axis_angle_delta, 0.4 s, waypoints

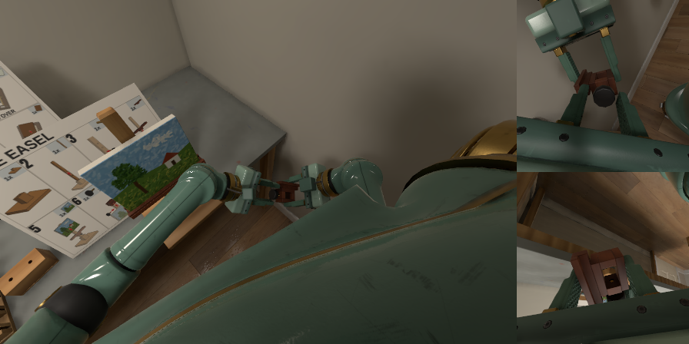R 272 -231 868, 44 50 -75, -87 45 -21, 56. L 284 -180 900, -27 -76 -60, -47 64 -60, 40. Base. Head -30 60. Camera 103 -33 1419, 43 -25 -87, -50 -87 0

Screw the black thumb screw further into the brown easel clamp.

right position: 0.0 0.0 0.0; gripper: 4.6
left position: 0.0 -0.1 0.0; rotation: 0.27 0.74 0.61 23.0; gripper: 0.0
base: 0.0 0.0 0.0
